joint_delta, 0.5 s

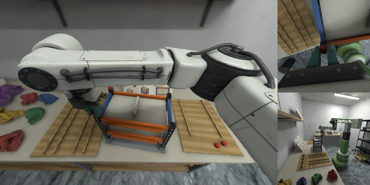R joints 2 92 -85 102 92 -94 -71, 744 367 280, 1 0 -100, -16 -99 0, 23. Torso joints 482. Base. Head 0 43. Camera 525 195 589, 73 0 -68, 0 -100 0

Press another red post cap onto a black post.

R499504508498509492500478 E500500
